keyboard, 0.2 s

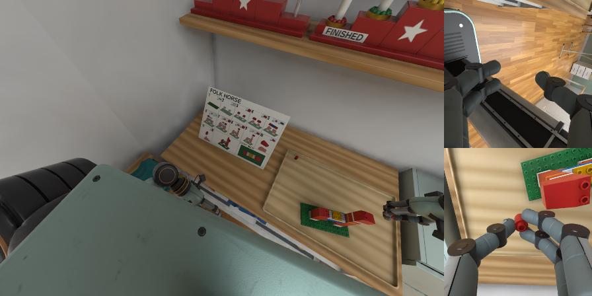R 565 531 74, 0 100 0, -90 0 44, 4, tips 0 -11 145, 12 12 147, -12 9 146. L -32 597 97, 63 68 -37, 62 -73 -30, 39, tips 0 29 146, 12 -28 147, -12 -28 147. Base. Camera 728, 0 84 54, 100 0 0

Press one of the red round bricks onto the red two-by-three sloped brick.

R> a32 r23 w2 q16 x4 L> x1
